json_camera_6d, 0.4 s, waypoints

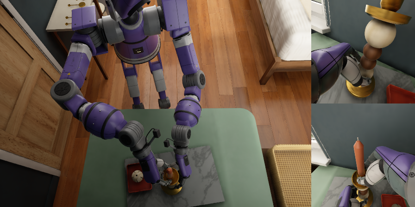R 49 264 755, 64 39 66, -6 89 -46, 11, tips 15 29 124, 15 66 126, 6 44 68, -10 40 60. L 73 343 907, -48 75 45, -63 -65 42, 29, tips 16 -17 124, 16 -76 126, 6 -45 63, -10 -43 55. Base. Camera 1828, -9 -47 -88
{"right": {"position": [0.049, 0.264, 0.755], "rotation": [0.766, -0.257, -0.590, -0.057, 0.886, -0.460], "gripper": 0.011, "thumb": [0.015, 0.029, 0.124], "index": [0.015, 0.066, 0.126], "middle": [0.006, 0.044, 0.068], "ring": [-0.010, 0.040, 0.060]}, "left": {"position": [0.073, 0.343, 0.907], "rotation": [-0.608, 0.080, -0.790, -0.632, -0.651, 0.420], "gripper": 0.029, "thumb": [0.016, -0.017, 0.124], "index": [0.016, -0.076, 0.126], "middle": [0.006, -0.045, 0.063], "ring": [-0.010, -0.043, 0.055]}, "base": [0.000, 0.000, 0.000]}

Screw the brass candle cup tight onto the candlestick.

{"right": {"position": [0.051, 0.264, 0.754], "rotation": [0.483, 0.262, -0.835, -0.754, 0.609, -0.245], "gripper": 0.000, "thumb": [0.016, 0.042, 0.121], "index": [0.017, 0.051, 0.122], "middle": [0.006, 0.044, 0.063], "ring": [-0.010, 0.041, 0.057]}, "left": {"position": [0.074, 0.346, 0.913], "rotation": [-0.610, 0.091, -0.787, -0.633, -0.653, 0.415], "gripper": 0.014, "thumb": [0.014, -0.043, 0.118], "index": [0.018, -0.050, 0.119], "middle": [0.006, -0.045, 0.063], "ring": [-0.010, -0.042, 0.056]}, "base": [0.000, 0.000, 0.000]}
